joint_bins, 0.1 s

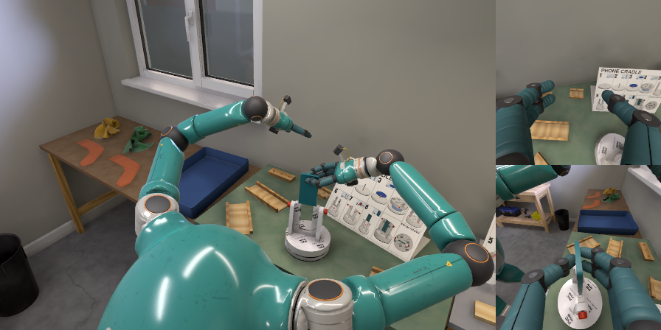R joints 108 66 -55 97 139 -60 37, 505 3 277, -17 87 -46, 98 20 3, 1, tips 0 -10 144, 12 8 146, -12 8 146. L joints 118 68 -49 108 -117 81 -37, 648 131 350, 80 -20 -57, -24 -97 1, 71, tips 0 44 145, 12 -43 147, -12 -43 147. Torso joints 326. Base. Camera -294 -351 855, 69 51 -52, 59 -81 -2

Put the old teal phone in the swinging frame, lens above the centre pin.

127 128 128 128 128 128 128 0 128 128 128 128 128 128 128 128 128 128 128 128 128 128 128 128 143 128 128 128 128 128 128 128 128 128 128 128 128 128
